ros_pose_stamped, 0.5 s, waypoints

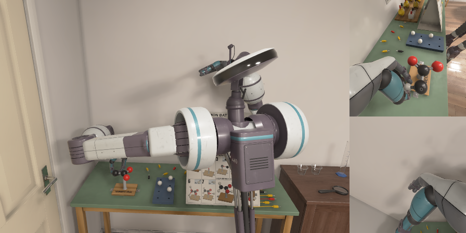R 622 -53 709, 24 89 -38, 94 -31 -13, 119, tips 21 -14 152, 30 130 154, 6 130 155. L 613 490 104, -45 29 -84, -27 86 44, 14, tips 14 -39 152, 34 -73 154, 7 -73 154. Base. Camera -762 470 926, 92 -24 -32, -25 -97 1
right_pose: {position: {x: 0.6223, y: -0.0530, z: 0.7090}, orientation: {x: -0.694, y: -0.457, z: -0.417, w: 0.368}}
right_gripper: {position: 0.1190}
right_thumb: {thumb_x: 0.0213, thumb_y: -0.0136, thumb_z: 0.1519}
right_index: {index_x: 0.0299, index_y: 0.1296, index_z: 0.1536}
right_middle: {middle_x: 0.0058, middle_y: 0.1302, middle_z: 0.1545}
left_pose: {position: {x: 0.6129, y: 0.4897, z: 0.1041}, orientation: {x: 0.183, y: -0.942, z: -0.195, w: 0.201}}
left_gripper: {position: 0.0136}
left_thumb: {thumb_x: 0.0140, thumb_y: -0.0392, thumb_z: 0.1524}
left_index: {index_x: 0.0336, index_y: -0.0732, index_z: 0.1539}
left_middle: {middle_x: 0.0069, middle_y: -0.0732, middle_z: 0.1541}
base: {forward: 0.0000, left: 0.0000, turn_left: 0.000}

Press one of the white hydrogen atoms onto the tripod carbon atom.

right_pose: {position: {x: 0.6192, y: -0.0552, z: 0.7103}, orientation: {x: -0.693, y: -0.457, z: -0.418, w: 0.368}}
right_thumb: {thumb_x: 0.0212, thumb_y: -0.0135, thumb_z: 0.1519}
left_pose: {position: {x: 0.6195, y: 0.4959, z: 0.1047}, orientation: {x: 0.180, y: -0.943, z: -0.194, w: 0.203}}
left_gripper: {position: 0.0000}
left_thumb: {thumb_x: 0.0252, thumb_y: -0.0731, thumb_z: 0.1395}
left_index: {index_x: 0.0308, index_y: -0.0589, index_z: 0.1484}
left_middle: {middle_x: 0.0073, middle_y: -0.0565, middle_z: 0.1465}
base: {forward: -0.0003, left: -0.0002, turn_left: 0.000}
